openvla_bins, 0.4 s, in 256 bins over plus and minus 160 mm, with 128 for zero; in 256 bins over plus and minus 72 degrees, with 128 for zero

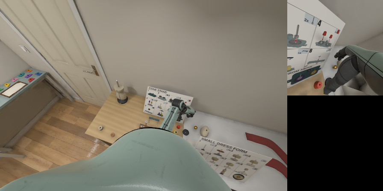R 367 184 882, 8 73 68, 94 -27 19, 111, tips 19 -9 149, 31 121 150, 8 121 150, -13 49 80. Base. Head 12 54. Camera 983, 0 -58 -81

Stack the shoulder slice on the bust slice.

199 150 127 118 131 128 246 128 128 128 128 128 128 128 128 128 128 128 128 128 128 128 128 128
